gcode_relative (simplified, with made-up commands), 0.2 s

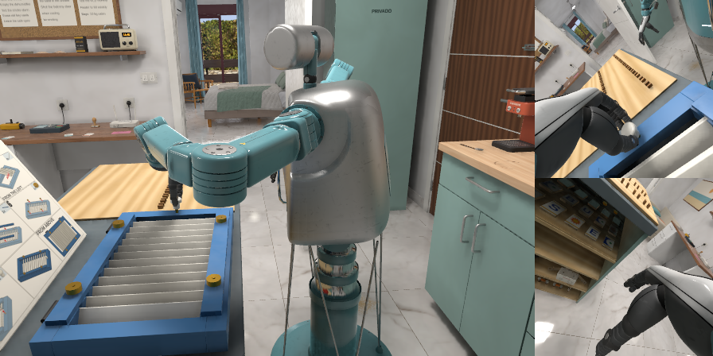R 261 -395 795, -8 0 -100, 100 0 -8, 96, tips 15 -12 123, 21 106 124, 4 106 125. L 400 270 963, 0 0 -100, -37 93 0, 22, tips 15 -27 124, 21 -64 126, 4 -63 125. Base. Camera -103 1096 1340, 27 -90 -33, -96 -28 -2

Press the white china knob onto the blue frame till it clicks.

T2 G91 G1 X0.0 Y0.0 Z-1.2 A0.0 B0.0 C0.0 S6.6
